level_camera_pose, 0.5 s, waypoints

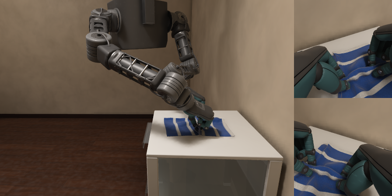R 185 315 674, 4 93 37, 100 0 -10, 0, tips 17 38 123, 17 52 124, 6 45 63, -10 43 55. L 190 314 752, -5 92 -38, -99 -1 11, 0, tips 17 -40 125, 16 -54 126, 6 -44 66, -10 -41 58. Base. Camera 1209, -1 28 96, 100 4 0
R546579418504593537600500490000t500500500i500500500m500500500r500500500 L547578438495592462401499511000t500500500i500500500m500500500r500500500 B500500500

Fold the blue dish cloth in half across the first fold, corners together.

R550562414518592536598487485000t500511496i502490496m500501499r500499501 L554562434504592462402512517000t500483494i503517493m500499497r500499498
